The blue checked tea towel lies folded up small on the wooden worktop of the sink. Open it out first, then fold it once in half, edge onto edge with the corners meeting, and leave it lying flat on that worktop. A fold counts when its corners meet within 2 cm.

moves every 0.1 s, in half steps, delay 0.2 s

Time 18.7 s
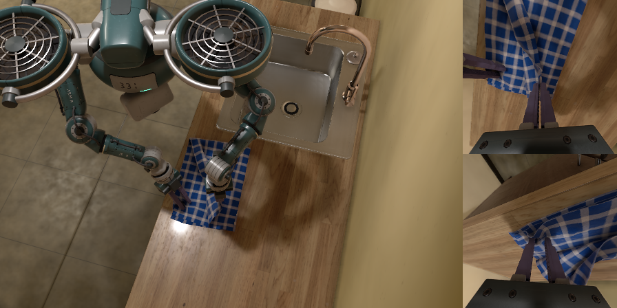C564 R461862378538586466566500575019e389788412 L490844377500600500599500515003e519772423

R498502500500500500497
hold
R500502502500500502497
hold
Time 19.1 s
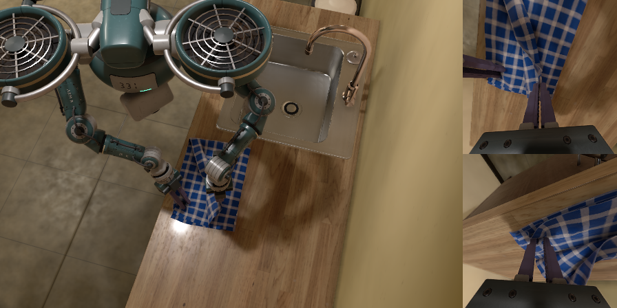C564 R461862378538586466566500575011e389788412 L490844377500600500599500515003e519772423

R500502502500500500497
hold
R498502502502500500497
hold
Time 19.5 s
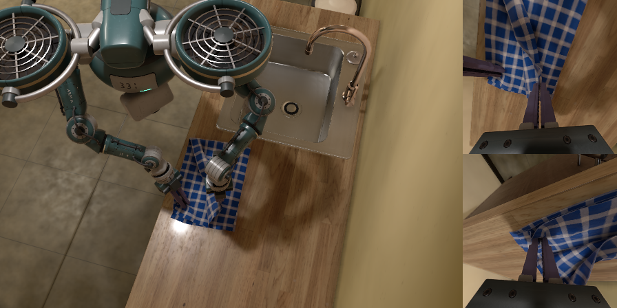C564 R461862379538586466566500575003e389788412 L490844377500600500599500515003e519772423

hold
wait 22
R498492500e498492492
R498482500500500500540e492488488
R494476502
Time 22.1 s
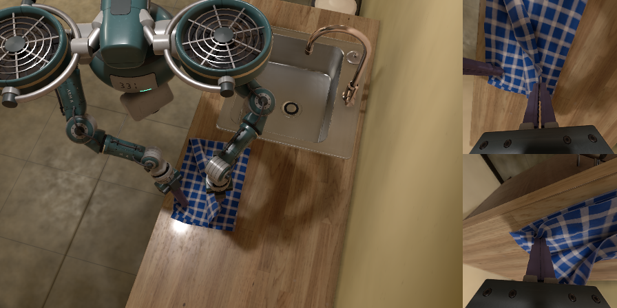C564 R461862379537587467566500575000e389788412 L490844377500600500599500515003e519772423

R488476504
R482482506
R482490506
R488496504
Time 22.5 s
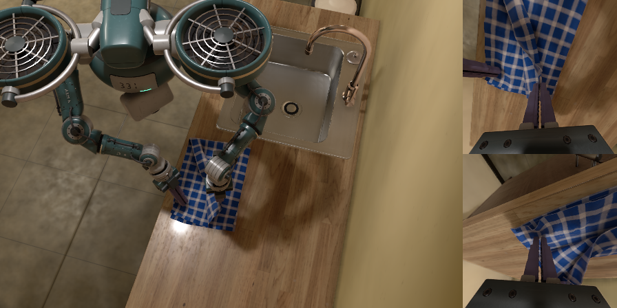C564 R459858379538587467566500575012e385786410 L490844377500600500599501515003e519772423

hold
hold
hold
R500508500
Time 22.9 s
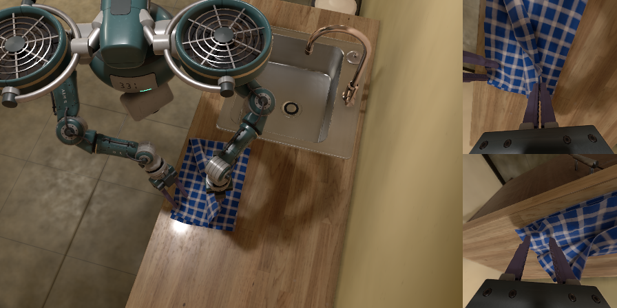C564 R457857380538586467566500575040e383786409 L490844377500600500599500515003e519772423

R500516498
R500520498
R500520498
R502518500
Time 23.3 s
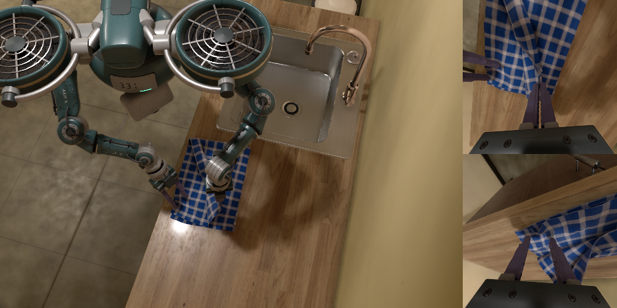C564 R457859380538587467566500575040e384787410 L490844377500600500599500515003e519772423

R502516500
R500510498
hold
hold
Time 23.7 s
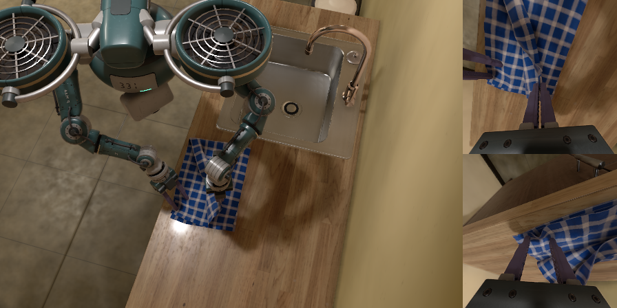C564 R457862379538586467566500575040e385788411 L490844377500600500599500515003e519772423

R498504500500500500497
hold
hold
R500504502502502500497
hold
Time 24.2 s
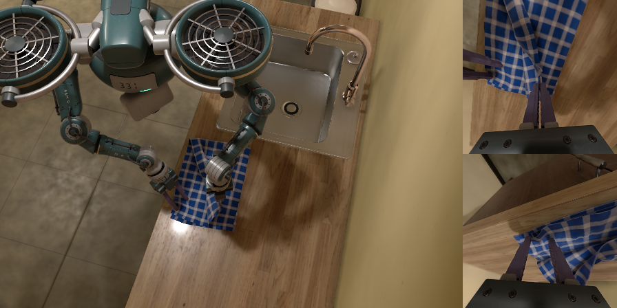C564 R457862379538586466566500575034e385788411 L490844377500600500599500515003e519772423

R500504502502500500497
hold
R500504502500500500497
hold
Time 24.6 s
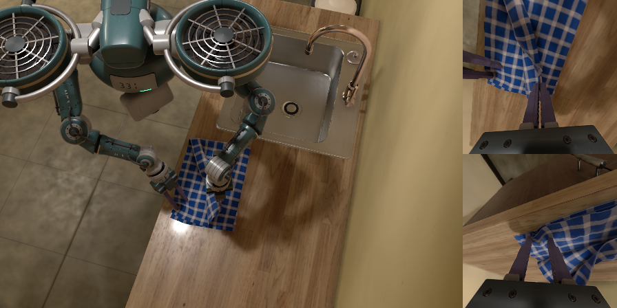C564 R457862379538586467566500575031e385788411 L490844377500600500599501515003e519772423

R500504502500500500497
R500504502502500500500
R500504504502500500497
hold
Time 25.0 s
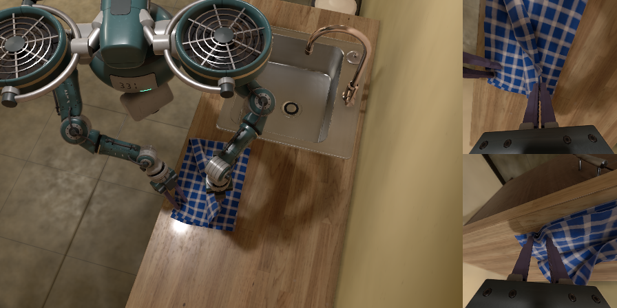C564 R457862379538586466566500575023e385788411 L490844377500600500599500515003e519772423

R500504502502500500497
hold
R498504502500500500497
hold
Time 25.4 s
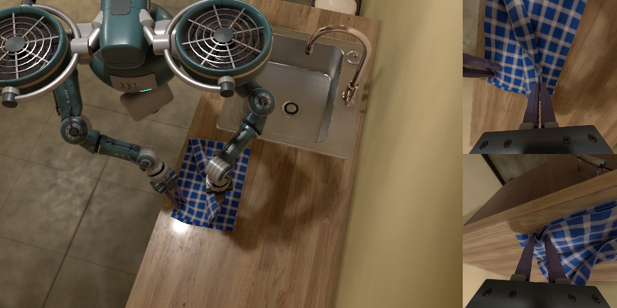C564 R457862379538586467566500575020e385788411 L490844377500600500599500515003e519772423

R500504504502500500497
hold
R500504504502500500497
hold
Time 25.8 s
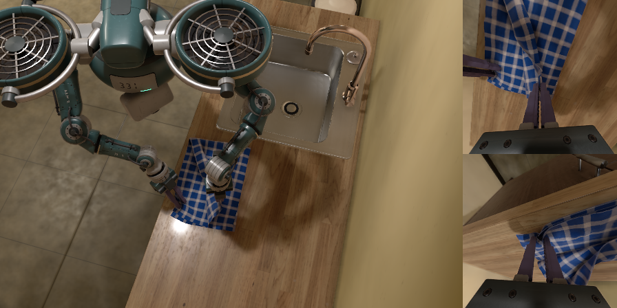C564 R457862379538586467566500575012e385788411 L490844377500600500599500515003e519772423

R498504502500500500497
hold
R498504502502500500497
hold
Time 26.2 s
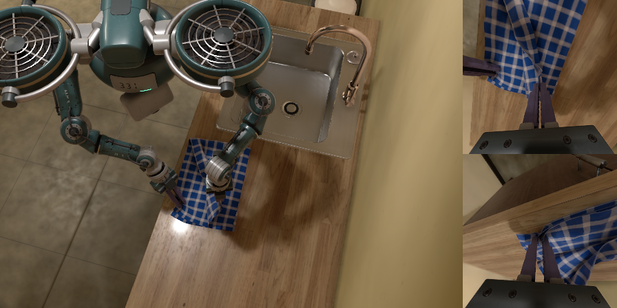C564 R457862379538586466566500575006e385788411 L490844377500600500599500515003e519772423

R498504502500500502497
hold
hold
R498504502502502500500
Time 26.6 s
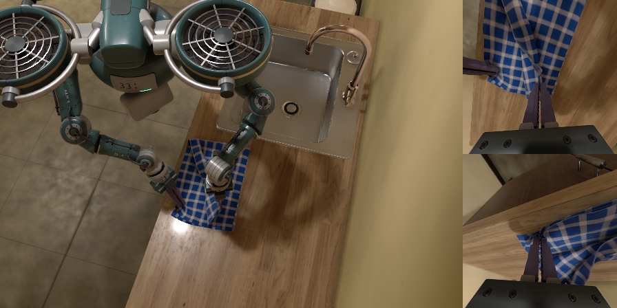C564 R457862379537586466566501575003e385788411 L490844377500600500599500515003e519772423

hold
R498504502502500500507
hold
hold
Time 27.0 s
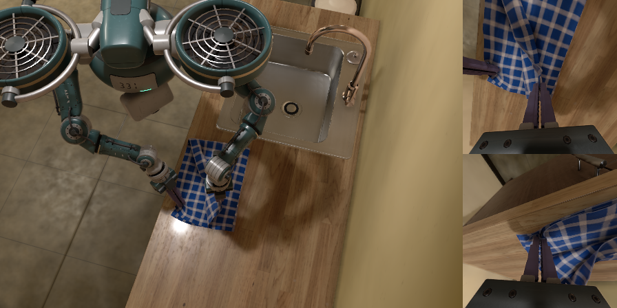C564 R457862379538586467566500575004e385788411 L490844377500600500599500515003e519772423

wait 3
R498498502 L500494500
R498486502e502480498 L500482500e500478496
R500468500e502462498 L500464500e500460496
R502450498e502450498 L500450500e500450498
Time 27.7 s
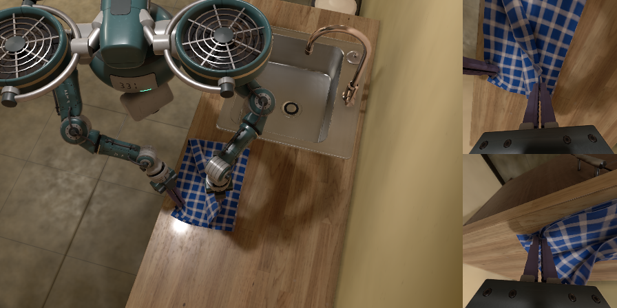C564 R457862379538587467566500575004e385787411 L490843377500600500599501515003e519771423

R500448500e498452498 L500448500e500452498
R498454500e498454500 L500456500e498454498
R498468500e502464502 L500470500e496464498
hold
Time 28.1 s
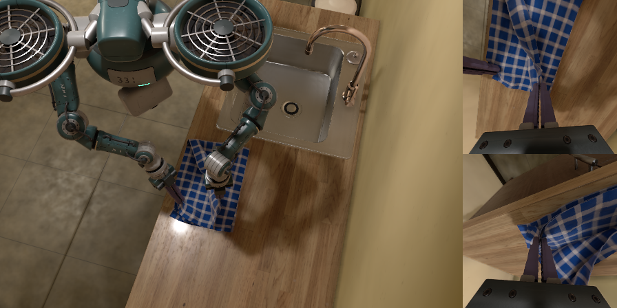C564 R457851379538587467566500575004e385777411 L490832377500600500599500515003e520761423

hold
L500500500
hold
hold
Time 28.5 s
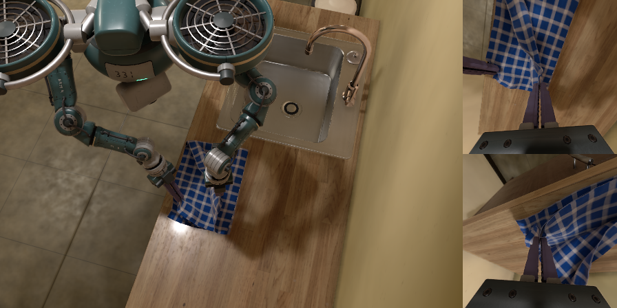C564 R457849380537587467566500575004e385775411 L490831377500600500599500515003e519758423

hold
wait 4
Le496510502
Le494522508
Le490530510
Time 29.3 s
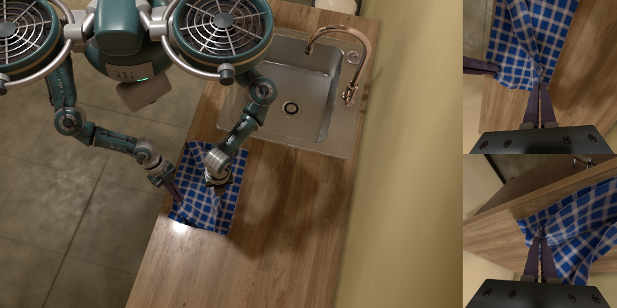C564 R457849379538587467566500575004e385775411 L490831377499600500599501515003e519759423

Le488534512
Le486534512
Le484534510
Le482532510
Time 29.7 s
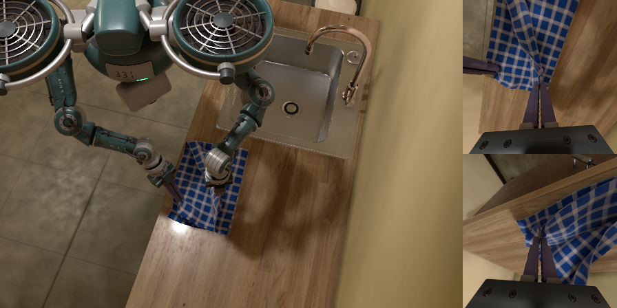C564 R457849379537587467566500575004e385775411 L490831377499600500599501515003e517765425

R500496498498500500500 L502496498498500498500e484526508
R498486494496500498500 L506488492496500496500
R496472488496500494500 L512478482490502494500
R492460482494500492500 L518468472486502494500
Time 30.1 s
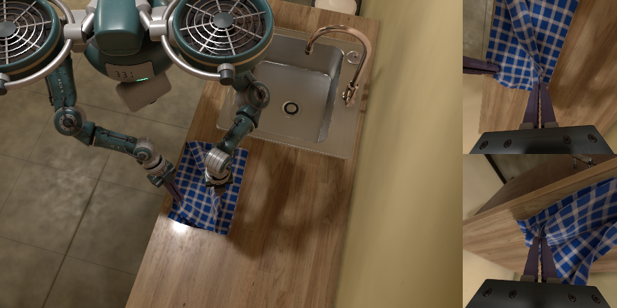C564 R457848379538586466566500575004e384775411 L490829376501600498599499515003e515770427

R490450478492500490500 L524460464480502492500
R488440474488500488500 L530450456476502490500
R488428468486500484500 L533440448472502488500
R486416464482500482500 L539430440468502488500
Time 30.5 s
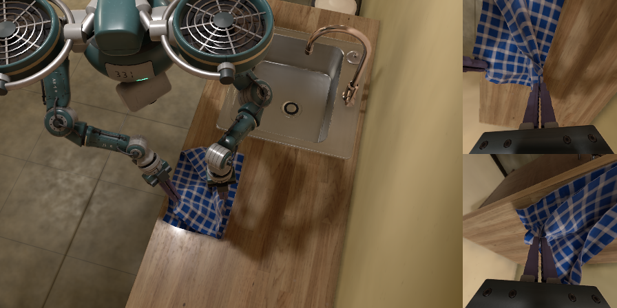C564 R455837374545580460566500575004e377772409 L496820368507598483599495514003e517767427

R484412462482500480500e446476493 L541426438466504486500
R484410460482502478500e448474495 L543426438464504486500
R484414462482500480500 L539428438462504486500
R486416464482500480500 L539430440462502486500
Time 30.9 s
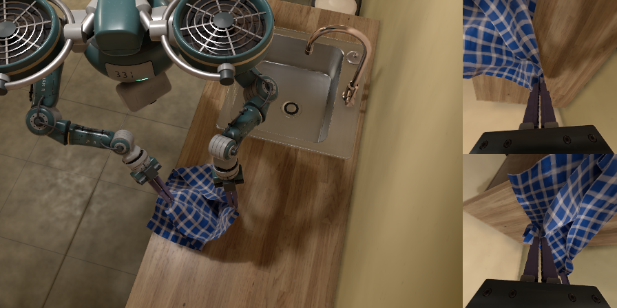C564 R452822367553570452567500574004e367768407 L503808358514592464599490513003e521763427

R486420464482500482500 L537434444462502486500
R486422466484500482500 L535436446464502486500
R486422466484500482500 L537436446462504486500
R486420464484500480500 L537432442462504486500
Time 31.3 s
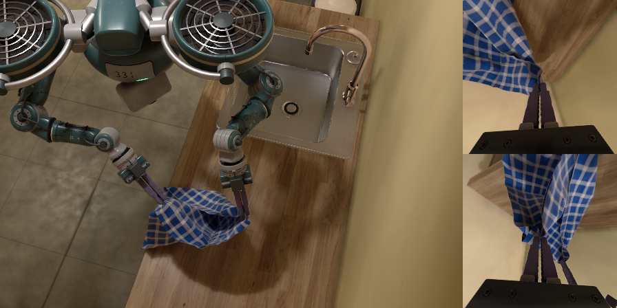C564 R449805360562556445567500575004e359764408 L511794346521578441598485515003e524760429

R486414462482500480500 L541430440462504486500
R484410460480502480500e474480504 L541426438462502486500
R484408462480500478500 L543424436462502486500
R482404460480500476500 L543420434462500486500
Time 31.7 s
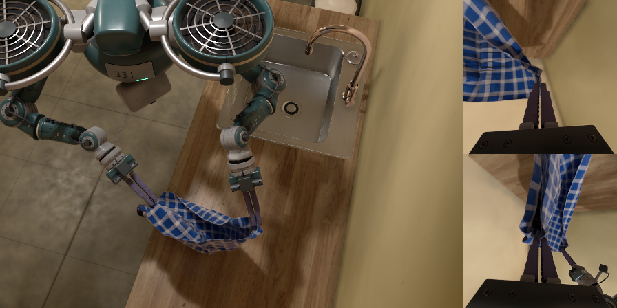C564 R446786352569538438567500574004e353760409 L520778333527555421596479518003e525758430

R482404458480500478500 L541418436462500488500
R484402460480500478500 L535416440462500488500
R486400462480500476500 L529410444460500488500
R486396462478500474500 L519404448460500488500
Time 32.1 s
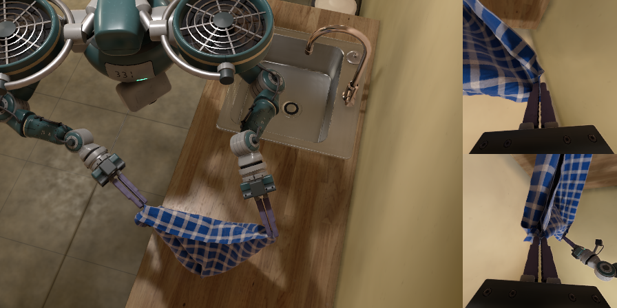C564 R442766344573518434567500575004e349757410 L528761320530530410594476524003e524757427

R488394464476502474500 L512398454462500488500
R490392464474502472500 L506394460464500488500
R490392466474500472500 L504392464466500488500e478478466
R490390466474500470500 L500392464468500490500
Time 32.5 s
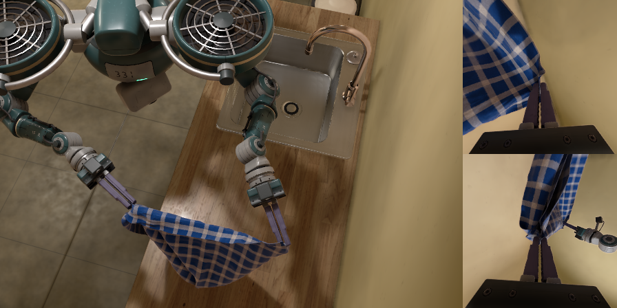C564 R440747338574497433567500574004e350757409 L530744312532507405592475529003e519756421

R490394468476500472500 L500394464474500492500
R490400470478500476500 L500400466482500494500
R492408472482500480500 L500408470488500494500
R494420476486502482500 L500422476492498498500
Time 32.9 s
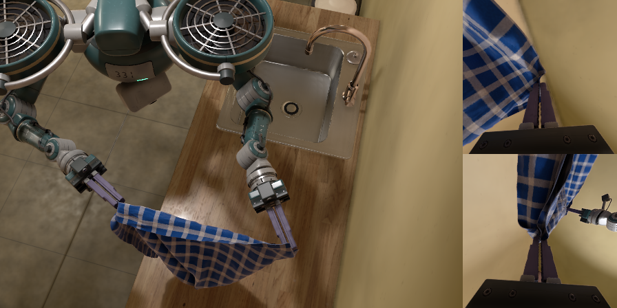C564 R438724331571470437566500575004e356758406 L530720304531487406591476534003e513749414

R494436482488502486500 L500436480494498498500
R494448484490500490500 L500448484
R496462488494500494500 L502462488498500500500
R498474492496500496500 L502474492
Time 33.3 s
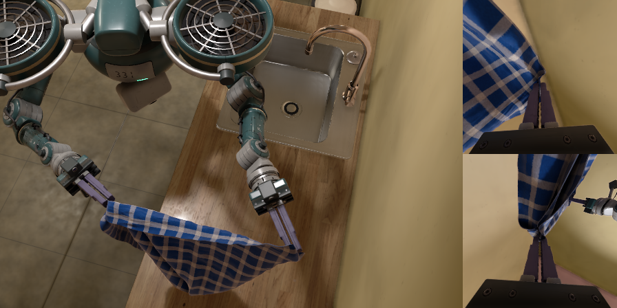C564 R437712327568460439567500574004e361755403 L530709300531483407590475535003e507738408

R498486496 L500484496
R498492498
R498498500500500498500
hold
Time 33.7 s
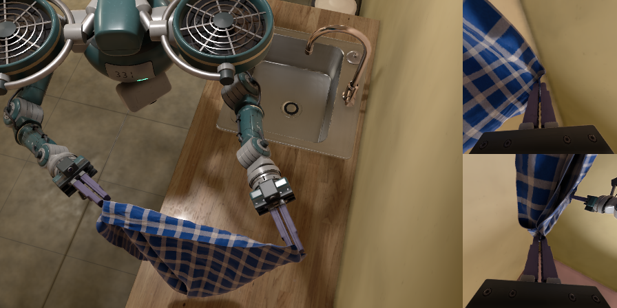C564 R437709326568458440567500574004e363754402 L530705299531483407591476535003e505734407

L502500500
hold
hold
R500500500
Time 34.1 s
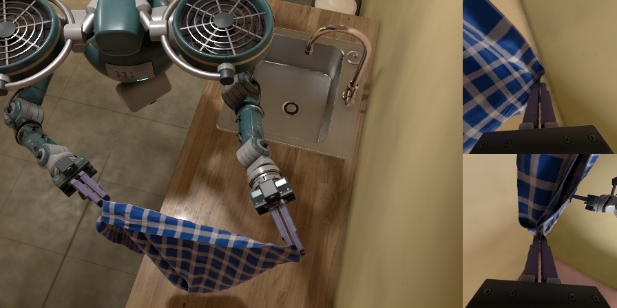C564 R437709326567458440567500575004e363754402 L530705299531483407591476535003e505734407

hold
hold
hold
hold
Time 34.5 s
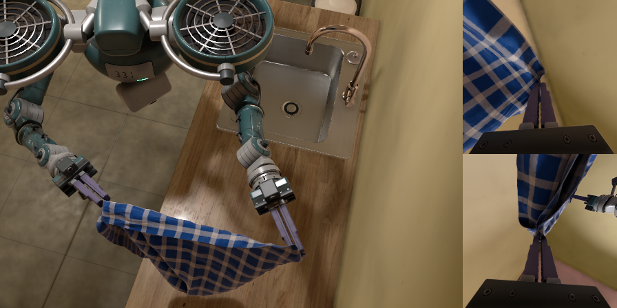C564 R437709326567458440567500575004e363754402 L530705299531483407591476535003e505734407

hold
hold
hold
hold
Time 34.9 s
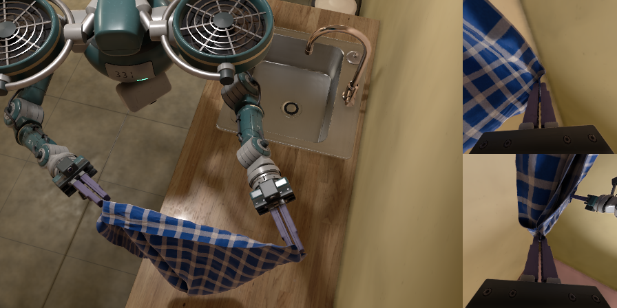C564 R437709326567458440567500575004e363754402 L530705299531483407591476535003e505734407

hold
hold
hold
hold
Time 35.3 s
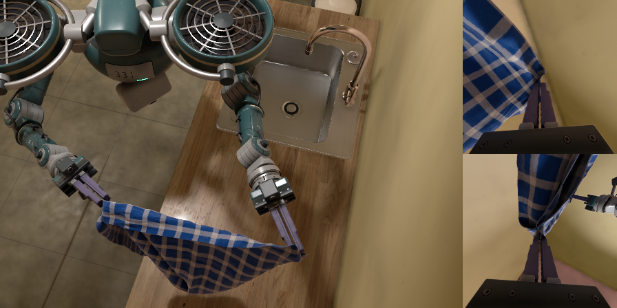C564 R437709326567458440567500575004e363754402 L530705299531483407591476535003e505734407

hold
hold
hold
hold
hold
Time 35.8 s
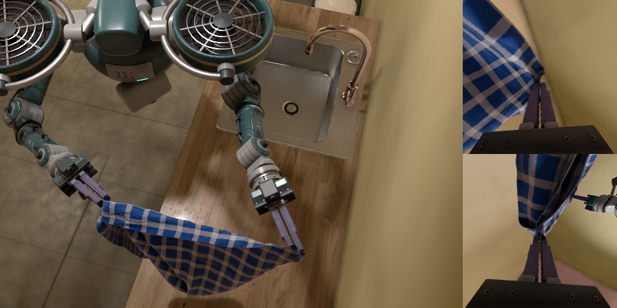C564 R437709326567458440567500575004e363754402 L530705299531483407591476535003e505734407

hold
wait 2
R500500500500500500509
hold
hold
